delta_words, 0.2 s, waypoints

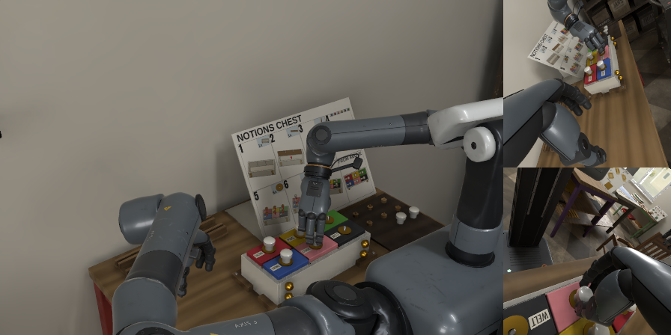R 153 817 1094, 0 100 0, -27 0 -96, 20, tips 16 27 123, 25 64 125, 6 64 124, -13 41 64. L -113 727 845, 0 100 1, -43 0 -90, 66, tips 17 -6 124, 27 -88 125, 6 -88 125, -13 -40 67. Base. Camera 936, 0 50 87, 100 0 0

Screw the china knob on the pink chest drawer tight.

R near 1 cw 16 close 15t501508498i500495498m500497499r500500497 L right 0 open 1t500500500i501499500r500500500 B500500500
